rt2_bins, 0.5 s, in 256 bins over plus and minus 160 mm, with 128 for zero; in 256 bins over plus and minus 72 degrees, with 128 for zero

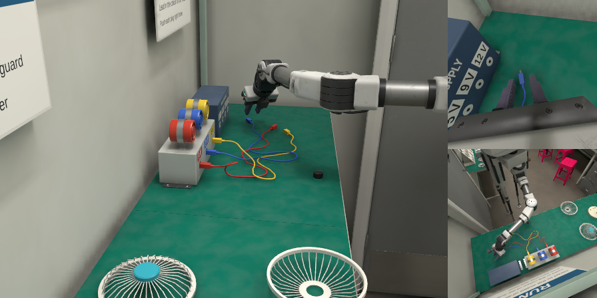R 712 -599 851, 14 -62 -77, -97 -23 0, 30. Base. Camera 973 953 1365, -9 -92 -39, -99 10 0

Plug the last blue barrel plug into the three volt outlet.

0 133 120 101 128 128 127 255 128 128 128
